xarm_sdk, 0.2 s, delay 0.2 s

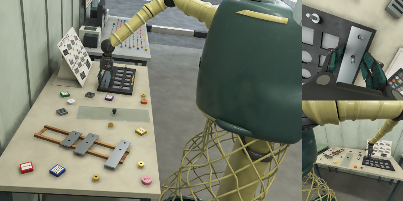R 754 -406 43, 0 0 -100, 98 20 0, 60. Base. Camera 232 1157 835, 12 -87 -48, -97 -20 13
arm.set_servo_cartesian([753.7, -406.1, 42.7, 179.8, -0.1, 101.3])
arm.set_gripper_position(455)
base.move(0.0, 0.0, 0.0)

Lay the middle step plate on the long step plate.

arm.set_servo_cartesian([746.1, -389.0, 73.7, 179.8, -0.2, 106.2])
